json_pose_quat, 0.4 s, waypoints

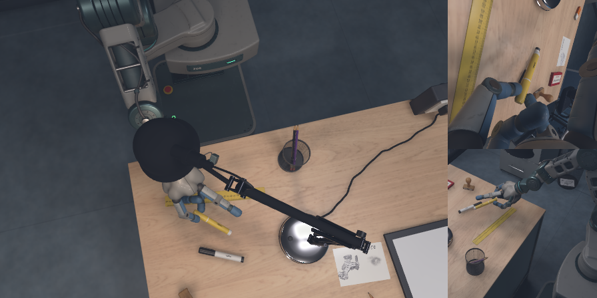R 613 -105 114, 67 14 -72, 65 -57 50, 11, tips 0 -14 157, 128 0 134, 0 16 160, 23 0 98. Camera 694 -45 1011, -26 5 -97, 23 97 -1
{"arm": {"position": [0.613, -0.105, 0.114], "rotation": [0.109, 0.812, 0.450, 0.355], "gripper": 0.011, "thumb": [0.000, -0.014, 0.157], "index": [0.128, 0.000, 0.134], "middle": [0.000, 0.016, 0.160], "ring": [0.023, 0.000, 0.098]}}

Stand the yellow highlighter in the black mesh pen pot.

{"arm": {"position": [0.591, -0.018, 0.151], "rotation": [0.217, 0.707, 0.614, 0.277], "gripper": 0.000, "thumb": [0.000, -0.007, 0.154], "index": [0.129, 0.000, 0.135], "middle": [0.000, 0.001, 0.153]}}
